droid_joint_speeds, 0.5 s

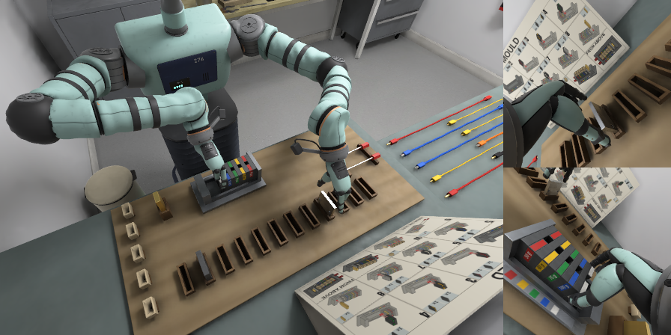R joints 112 52 -88 125 -147 97 -107, 479 -56 80, 0 -1 -100, 100 0 0, 36, tips 12 7 104, 12 73 105, 5 37 53. L joints 83 50 -51 83 82 -92 76, 674 175 87, 0 -1 -100, -100 0 0, 52, tips 12 6 105, 12 -82 106, 5 -36 62. Torso joints 169. Camera 864 -145 646, -53 26 -81, 45 89 -1

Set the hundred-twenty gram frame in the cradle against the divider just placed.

[0.03, 0.02, 0.02, 0.00, 0.05, 0.01, -0.03, 0.42, -0.001, -0.023, 0.000, 0.000, 0.025, 0.000, 0.000, -0.001, 0.007, 0.00, 0.00, 0.00, 0.00, 0.00, 0.00, 0.00, 0.35, 0.000, 0.000, 0.000, 0.000, 0.000, 0.000, 0.000, 0.000, 0.000, 0.000]
